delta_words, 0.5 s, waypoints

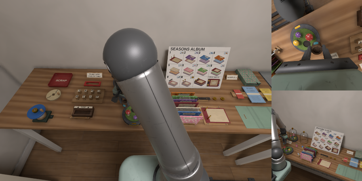R -66 651 426, -1 100 1, -94 -1 33, 37. Base. Head 0 52. Camera 768, 0 78 62, 100 0 0

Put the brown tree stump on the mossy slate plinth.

R right 54 down 27 near 4 ccw 15 close 37 B500500500 E500500
